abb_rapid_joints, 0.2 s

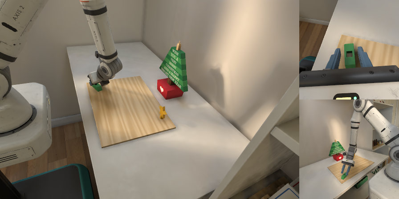R joints -9 35 133 71 47 17, 386 212 45, -20 67 -71, 96 28 0, 41. Torso joints 481. Base. Camera 276 -553 529, 39 69 -61, 90 -43 9
MoveAbsJ [-9.4,34.9,132.8,71.2,47.4,16.7], vmax, fine, tool0;
g_MoveTo 41.2;
Set_torso [480.5];
Set_base [0.0,0.0,0.0];

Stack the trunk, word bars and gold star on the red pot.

MoveAbsJ [-9.4,37.6,132.4,73.3,46.6,13.7], vmax, fine, tool0;
Set_base [-0.1,0.0,0.0];
